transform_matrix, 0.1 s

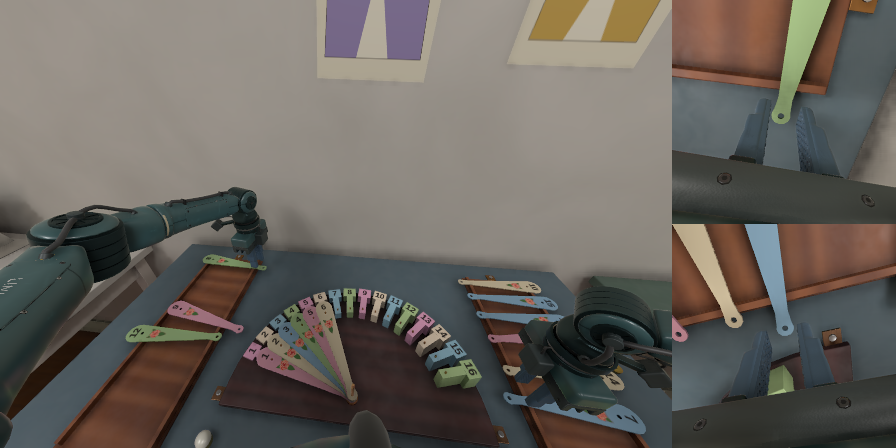R 320 -309 71, 0 0 -100, -100 2 0, 25. L 599 312 51, 0 0 -100, 99 -10 0, 25. Base. Camera 117 10 531, 82 10 -56, 11 -99 0
right matrix: -0.019 -1.000 0.002 0.320 -1.000 0.019 0.002 -0.309 -0.002 -0.002 -1.000 0.071; gripper: 0.025
left matrix: 0.103 0.995 -0.001 0.599 0.995 -0.103 0.000 0.312 0.000 -0.001 -1.000 0.051; gripper: 0.025
base: 0.000 0.000 0.000

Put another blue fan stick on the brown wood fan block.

right matrix: -0.036 -0.999 0.002 0.320 -0.999 0.036 0.002 -0.313 -0.002 -0.002 -1.000 0.052
left matrix: 0.103 0.995 -0.001 0.599 0.995 -0.103 0.000 0.312 0.000 -0.001 -1.000 0.050
